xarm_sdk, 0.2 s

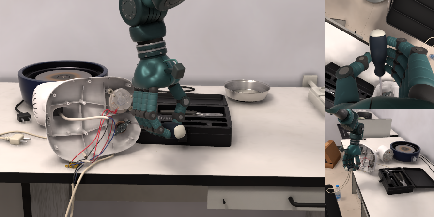R 416 387 130, -14 -20 -97, -50 86 -11, 24, tips 0 -23 145, 35 18 146, 12 19 146, -12 18 146, -35 16 147. Camera -571 403 510, 94 -1 -33, 0 -100 2
arm.set_servo_cartesian([415.6, 387.0, 129.8, -173.7, -12.7, -151.3])
arm.set_gripper_position(161)
arm.move_thumb(0.0, -23.4, 144.6)
arm.move_index(34.5, 18.4, 146.2)
arm.move_middle(11.5, 19.4, 145.6)
arm.move_ring(-11.5, 17.9, 146.4)
arm.move_little(-34.5, 16.2, 146.5)

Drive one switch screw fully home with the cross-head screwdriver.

arm.set_servo_cartesian([417.5, 386.5, 130.0, -178.4, -12.6, -151.2])
arm.set_gripper_position(62)
arm.move_thumb(0.0, 4.0, 133.3)
arm.move_index(34.5, 6.2, 141.8)
arm.move_middle(11.5, 5.1, 140.3)
arm.move_ring(-11.5, 7.7, 143.2)
arm.move_little(-34.5, 6.2, 142.9)
